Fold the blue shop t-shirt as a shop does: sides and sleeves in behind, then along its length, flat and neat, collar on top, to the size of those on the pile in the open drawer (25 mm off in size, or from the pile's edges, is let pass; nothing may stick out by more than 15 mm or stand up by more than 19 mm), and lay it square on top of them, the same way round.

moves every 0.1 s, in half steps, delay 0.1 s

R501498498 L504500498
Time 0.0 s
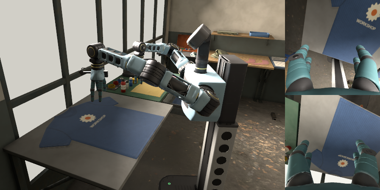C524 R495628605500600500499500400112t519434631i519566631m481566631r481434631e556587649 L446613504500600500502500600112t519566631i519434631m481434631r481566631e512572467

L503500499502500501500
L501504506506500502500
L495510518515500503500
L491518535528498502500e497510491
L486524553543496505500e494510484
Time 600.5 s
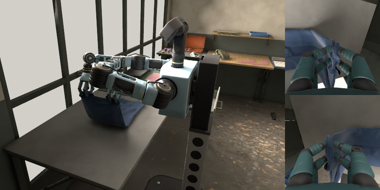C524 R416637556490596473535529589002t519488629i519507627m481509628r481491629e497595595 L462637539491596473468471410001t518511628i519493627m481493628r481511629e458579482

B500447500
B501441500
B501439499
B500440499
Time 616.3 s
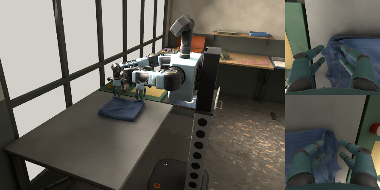C524 R454678657505599515534484593039t519472631i519527631m481527631r481473631e525611668 L499678641505599515469516406040t518528631i519472631m481473631r481527631e485607559

Rt500512500i500488500m500488500r500512500 Lt500488500i500512500m500512500r500488500
Rt500509500i500491500m500491500r500509500 Lt500489500i500511500
Rt500509497i500486495m500486495r500514495 Lt500494498i500509498m500509497r500491497
Rt500501500i500498500m500498500r500502500 Lt500499500i500501500m500502500r500498500
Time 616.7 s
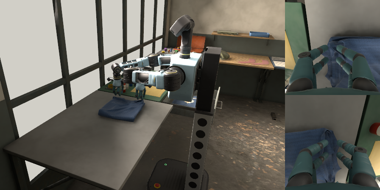C524 R454678657505599515534484593015t519484630i519515630m481515630r481484630e525611668 L499678641505599515469516406016t518516631i519484631m481484631r481516631e485607559

Rt500509497i500487495m500487495r500514495 Lt500495499i500507498m500508498r500492498
R501500498t500498501i500502501m500502501r500498501 L501502498t500489496i500516493m500517493r500483493
R501502498t500506498i500490497m500490497r500510497 Lt500499500i500501500m500501500r500499500
Rt500497502i500506503m500506503r500494503 L501504498t500504502i500495503m500493503r500507503
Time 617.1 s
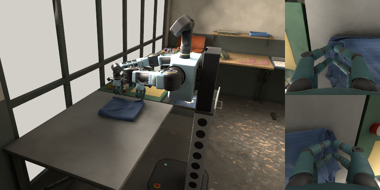C524 R454678657505599515534484593006t519487629i519509628m481509628r481491628e525611668 L499678641505599515469516406000t518509628i519493627m481493628r481507628e485607559

R504502498 Lm500492503r500508503
R504502498 L502504497
R503502499r500496501
R501502498 L501504498i500499500
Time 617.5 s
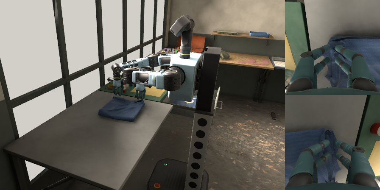C524 R455679657505599515534484593012t519486631i519514631m481514631r481486631e525611668 L500679641505599515469516406012t518514631i519486631m481486631r481514631e485607559

R501502498
L501502498
L501502498
L501502498
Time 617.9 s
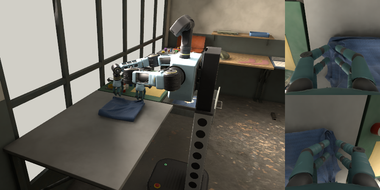C524 R455679657505599515534484593013t519486631i519515631m481515631r481485631e525611668 L499680641505599515469516406013t518514631i519485631m481485631r481515631e485608559

R501500498 L501504498
R503502499
hold
hold
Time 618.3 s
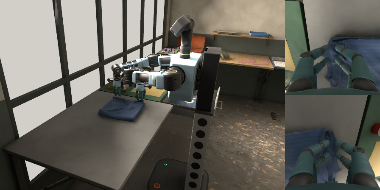C524 R455680658505599515534484593013t519486631i519515631m481515631r481485631e525612668 L499680641505599515469516406013t518514631i519485631m481485631r481515631e485608560

hold
R500496493497500501500 L500496493497500501500
R499492487496500502500 L496492488496500502500
R495490482493500503500 L492490483493500503500
R495490479493500503500 L490488479493498503500
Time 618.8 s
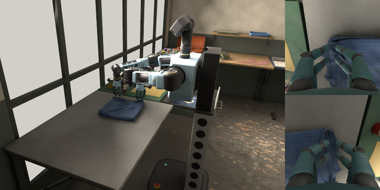C524 R454679657505599514534486593013t519486631i519515631m481515631r481485631e525611668 L499680641504599514468514406013t518514631i519485631m481485631r481515631e485608559

R494492474491500503500 L486490474492498502500
R492494468491500503500 L484492470491498503500
R490498462491500503500 L480496465491500503500
R488500458491498503500 L479500459491500503500
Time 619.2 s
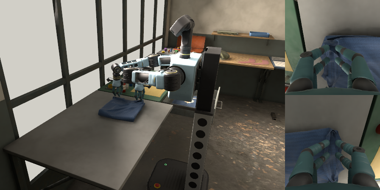C524 R453678653503600509534491593013t519486631i519515631m481515631r481485631e524612667 L497679637503600509469510405013t518514631i519485631m481485631r481515631e484606558

R485504454491498503500 L477504455491500503500
R485508454491498503500 L475508454492500502500
R489512459493498503500 L479512459492500502500
R492514468 L484514467
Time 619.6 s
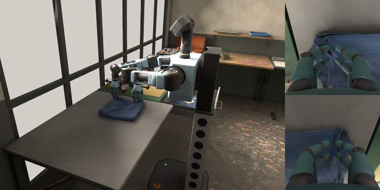C524 R450679646501600504533496594013t519486631i519515631m481515631r481485631e523613664 L493679630501600504469505405013t518514631i519485631m481485631r481515631e481606554

R494520477 L487520477496500502500
R497524483497500501500 L491524484
R499526487 L495526489
R500524493 L497524491e502510501
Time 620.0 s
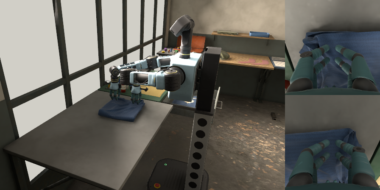C524 R449683642501600502533498594013t519486631i519515631m481515631r481485631e522615661 L491683627501600502469502405013t518514631i519485631m481485631r481515631e480607552

R501516496 L499518494e502504504
hold
hold
hold
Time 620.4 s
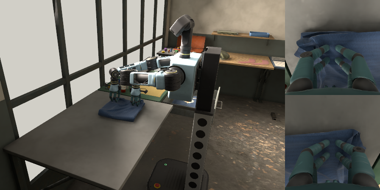C524 R449686642501600502533498594013t519486631i519515631m481515631r481485631e521615660 L490686626500600502469502405013t518514631i519485631m481485631r481515631e481608552

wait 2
R503500499
L501500498
R503502499 L501502498
hold
R501502498 L501504498
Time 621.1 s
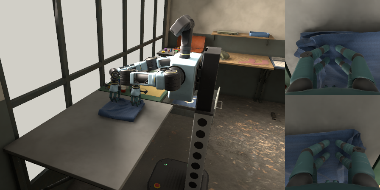C524 R449686642501600502533498594013t519486631i519515631m481515631r481485631e521616660 L490686626500600502469502405013t518514631i519485631m481485631r481515631e481608552

hold
L501504498r500501500
R503500499
L502504497
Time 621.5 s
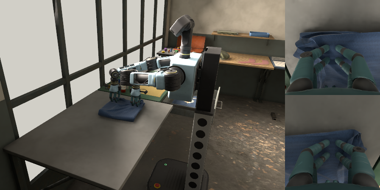C524 R449686642501600502533498594013t519486631i519515631m481515631r481485631e521616660 L490687626500600502469502405013t518514631i519485631m481485631r481515631e481608553

R503502499
hold
R502502497 L501502498r500501501
R502502497 Lt500501500
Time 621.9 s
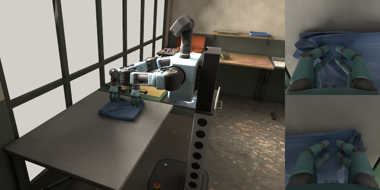C524 R449687642501600502533498594013t519485631i519515631m481515631r481485631e521616660 L490687626500600502469502405013t518514631i519485631m481485631r481515631e481608552

R501502498
R503502499 Lt501501500
hold
hold
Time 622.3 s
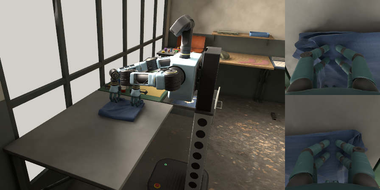C524 R449687642501600502533498594013t519485631i519515631m481515631r481485631e521616659 L490687626500600502469502405014t519515631i519485631m481485631r481515631e481608552

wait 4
Rt500497500i500503500m500503500r500498500 Lt499503500i500497500m500497500r500503500
R503500499 L503502499
R502502501t500495500i500505500m500505500r500496500 L502502501t499506500i500495500m500495500r500506500
R503502502r500496500 L503502502t500506500r500507500
R502500504t499494500i500505500m500505500r500494500 L502502504t500507500i500494500m500495500r500509500
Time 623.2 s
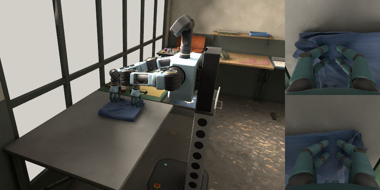C524 R449688642501600502533498594020t519482631i519518631m481518631r481483631e521616659 L490687626500600502469502405021t518519631i519482631m481482631r481517631e481609553

R504500505t499494500m500504500r500494500 L504500505t500506500i500494500r500509500
R504500505t499492500i500505500m500506500r500492500 L504500505t500507500i500492500m500494500r500510500
R506500506t500493500m500506500r500493500 L504502505t500506500i500492500r500509500
R506500506t500492500i500506500m500508500r500491500 L503502507t501507500i500490500m500494500r500510500
